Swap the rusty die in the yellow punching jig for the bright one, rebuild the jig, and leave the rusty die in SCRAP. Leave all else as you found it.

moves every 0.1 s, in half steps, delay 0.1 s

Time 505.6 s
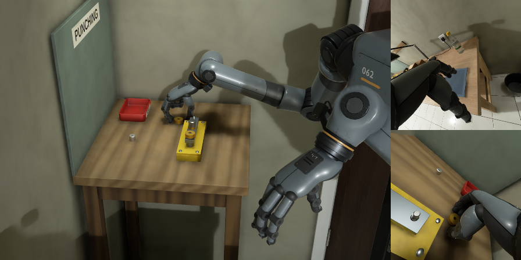C530 R486702618500600500401500511041t517518623i526576625m506576624r487540566e592675590 L539644419501600500589500545096t517513622i529394623m506393625r482393621e627634378

R500478500
R500456500
R500436500
R502422495
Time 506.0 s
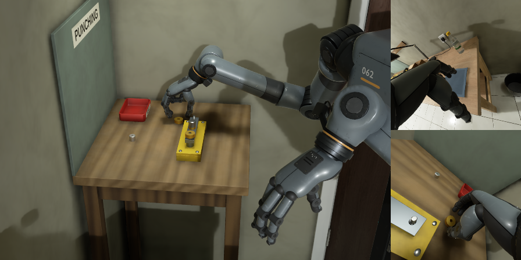C530 R486694618500600500401500511041t517518623i526576625m506576624r487540566e590674592 L539644419501600500589500545096t517513622i529394623m506393625r482393621e627634378

R506422468
R512434438
R519460415
R521486399
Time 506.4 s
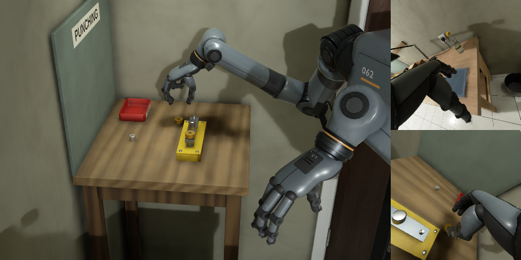C530 R488680606500600501401500511041t517518623i526576625m506576624r487540566e590674592 L539644419501600500589500545096t517513622i529394623m506393625r482393621e627634378

R522498395
R521502393498500501500
R520502395
R520502402
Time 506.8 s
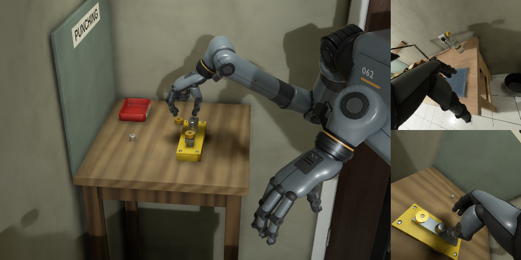C530 R493680583499600501401499511041t517518623i526576625m506576624r487540566e594678586 L539644419501600500589500545096t517513622i529394623m506393625r482393621e627634378

R517514422
R510528445
R505536473
R501534491
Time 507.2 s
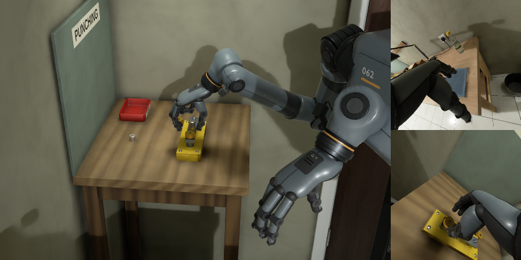C530 R495685570500600501401500511041t517518623i526576625m506576624r487540566e597680582 L539644419501600500589500545096t517513622i529394623m506393625r482393621e627634378

R500522500
hold
hold
hold
hold
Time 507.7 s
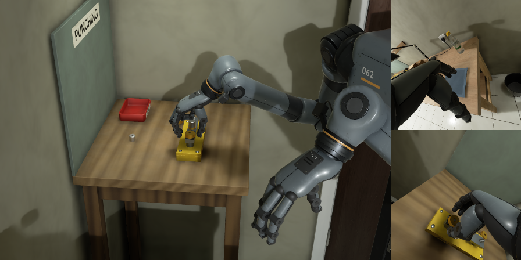C530 R495688570500600500401500511041t517518623i526576625m506576624r487540566e598680581 L539644419500600500589500545096t517513622i529394623m506393625r482393621e627634378

R484500521
R468500537
R457500528
R453500510
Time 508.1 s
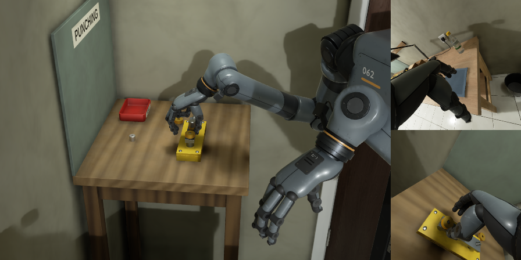C530 R490688576500600500401500511045t515514623i526576625m506576624r487540566e593679583 L540644419500600500589500545096t517513622i529394623m506393625r482393621e627634378

R458500489
R470500470t503505500
R492498458
R514498457500500500500t504502501
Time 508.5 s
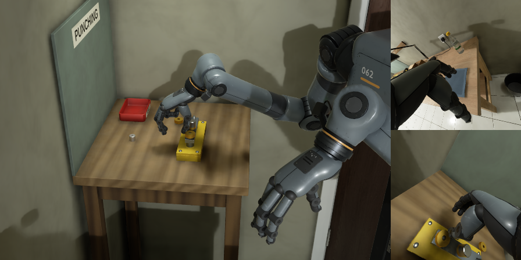C530 R483688573500600500401500511040t514520623i526576625m506576624r487540566e587679583 L539644419501600500589500545096t517513622i529394623m506393625r482393621e627634378

R534500471t504498501
R547502488t503494501
R546502509t501491501
R536502530t497488501
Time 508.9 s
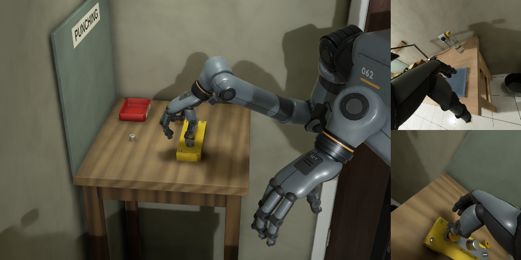C530 R490688568500600500401500511035t523524623i526576625m506576624r487540566e593680581 L539644418501600500589499545096t517513622i529394623m506393625r482393621e627634378

R514502544t494490501 L499498504
R489502546t493494500
R466502531t494500500
R456502507
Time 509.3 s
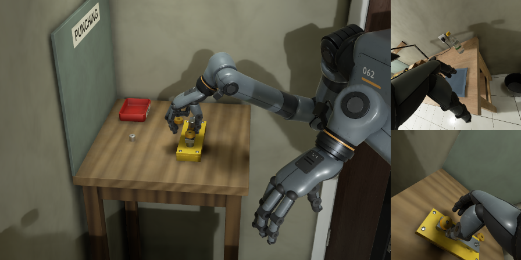C530 R491688576500600500401500511047t517512624i526576625m506576624r487540566e595680583 L539644419500600500589500545096t517513622i529394623m506393625r482393621e626634379

R460498484t500503500 L501500496
R473498467t502505500 L503500497
R495498462t504505500
R514500457t506503500 L501500497
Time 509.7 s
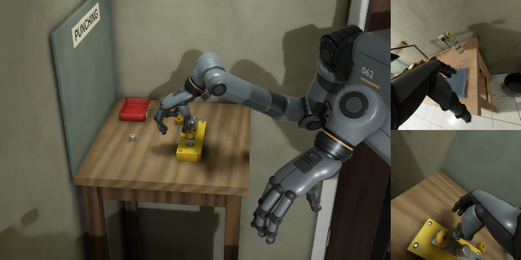C530 R483688572500600500401500511038t513521623i526576625m506576624r487540566e586680582 L539644419501600500589500545096t517513622i529394623m506393625r482393621e626634378

R533502467t506498500
R548502485t504493500 L503500497
R548502510t502490501 L503500501
R537502532t498489501
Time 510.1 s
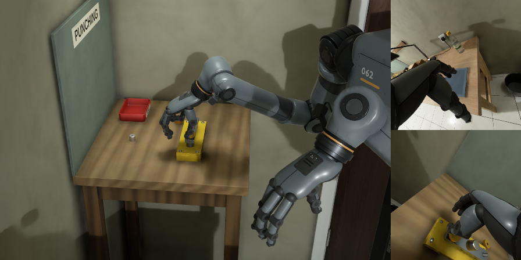C530 R490687568500600500401500511037t522522623i526576625m506576624r487540566e593680581 L540644418501600500589499545096t517513622i529394623m506393625r482393621e627634378

R513502542t496491501
R488502545t494495500 L498498505
R468502530t495500500
R457500509t497503500
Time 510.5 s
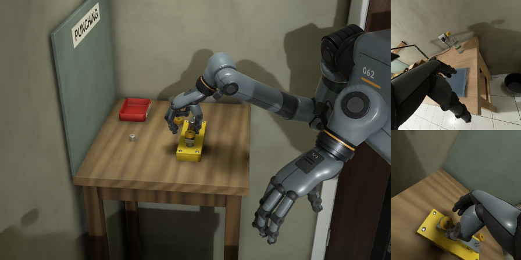C530 R489688576500600500401500511048t516511624i526576625m506576624r487540566e593679583 L539644419500600500589500545096t517513622i529394623m506393625r482393621e626634379

R461498486t499504500 L501502496
R472498470t501506500
R493500462t502505500
R514500457t505503500
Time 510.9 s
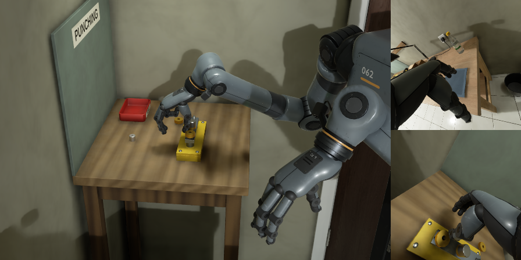C530 R483687572500600500401500511040t512519623i526576625m506576624r487540566e586680582 L539644419501600500589500545096t517513622i529394623m506393625r482393621e627634378

R535500466t506499500
R548502485t505494501
R548502510t502490501
R539502531t499488502
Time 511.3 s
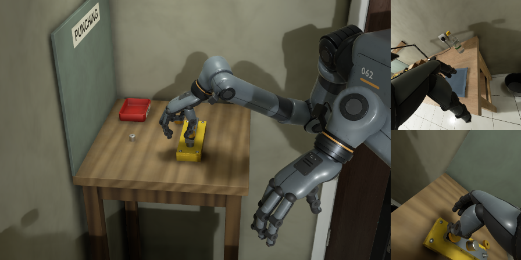C530 R490687568500600500401500511035t522524623i526576625m506576624r487540566e592680581 L539644418501600500589499545096t517513622i529394623m506393625r482393621e627634378

R515502543t496489501 L500496506
R491502548t494494500
R469502532t494499500
R457502509t496502500 L497502499
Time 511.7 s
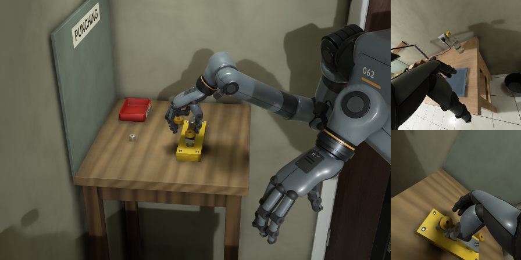C530 R490687576500600500401500511048t517511624i526576625m506576624r487540566e593679583 L539644419500600500589500545096t517513622i529394623m506393625r482393621e626634379

R459500485t498503500 L501502496
R472498468t500505500
R495498462t503504500
R514500457t505503500
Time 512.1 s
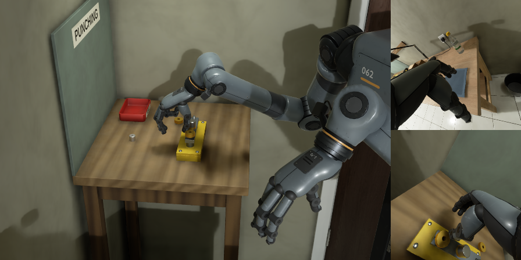C530 R483687572500600500401500511040t512519623i526576625m506576624r487540566e586680582 L539644419501600500589500545096t517513622i529394623m506393625r482393621e627634378

R535502466t506498500
R548502487t505494501 L503500497
R549502512t502490502
R539502533t499488502 L503498503
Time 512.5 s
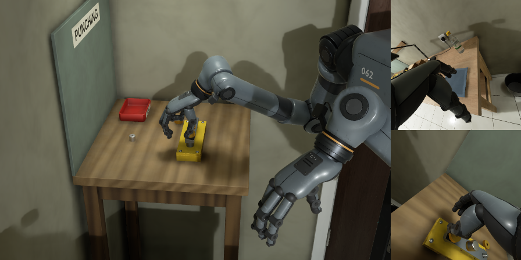C530 R489687567500600500401500511034t521525623i526576625m506576624r487540566e590680581 L539644418501600500589499545096t517513622i529394623m506393625r482393621e627634378

R515502543t496489501 L500498506
R491502546t494494500
R468502530t495500499
R457500509t497502499
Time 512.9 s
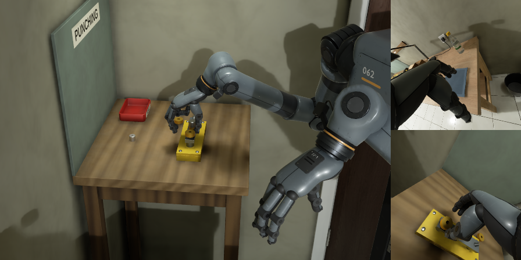C530 R490687576500600500401500511048t517512624i526576625m506576624r487540566e593679583 L539644419500600500589500545096t517513622i529394623m506393625r482393621e627634378

R461498486t499504500
R472498468t501506500e470498498 L501500497
R492500460t503506500e488502496
R514500457t506504500 L501500497
